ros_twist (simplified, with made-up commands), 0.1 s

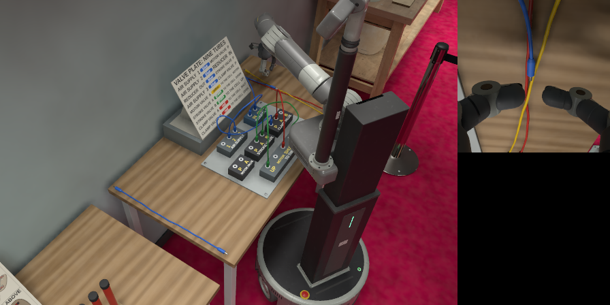R 723 -69 940, -14 -11 -98, 55 -83 1, 16, tips 0 -21 158, 30 125 157, 0 19 160, -30 125 157. Base. Camera -870 907 2344, 61 -28 -74, -42 -91 0

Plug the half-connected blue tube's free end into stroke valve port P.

twist: {linear: {x: -0.019, y: -0.001, z: -0.179}, angular: {x: -0.44, y: 0.33, z: -0.01}}
gripper: {position: 0.017}
thumb: {thumb_x: 0.000, thumb_y: 0.000, thumb_z: 0.000}
index: {index_x: 0.000, index_y: 0.000, index_z: 0.000}
middle: {middle_x: 0.000, middle_y: 0.000, middle_z: 0.000}
ring: {ring_x: 0.000, ring_y: 0.000, ring_z: 0.000}
cmd_vel: {linear: {x: 0.000, y: 0.000}, angular: {z: 0.00}}
